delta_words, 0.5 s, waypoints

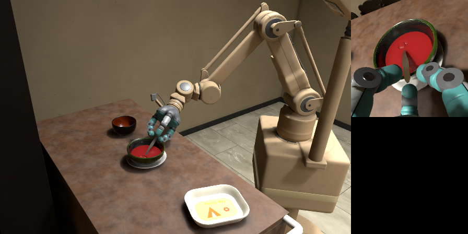R -51 578 968, -45 44 -78, -27 76 59, 23, tips 0 -22 119, 19 11 120, -19 11 120. Camera 1570, 1 46 89, 100 -3 0

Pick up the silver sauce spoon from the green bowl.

R left 3 down 3 near 5 tipaway 0 open 1t500500501i500500500m500500500
